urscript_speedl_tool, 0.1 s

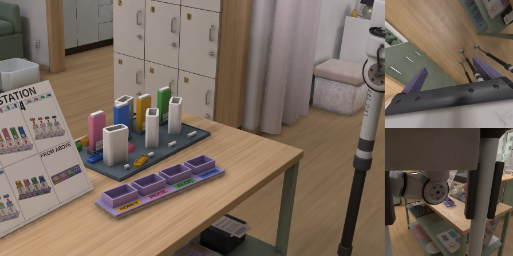R 484 378 994, 0 100 0, -42 0 91, 110. Base. Camera 702, 2 39 92, 100 -5 0

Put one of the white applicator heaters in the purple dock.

speedl(in_tool([0.000, 0.000, 0.000, 0.00, 0.00, 0.00]), a=5)
rq_move(0)
set_base([0.107, 0.174, -0.33])
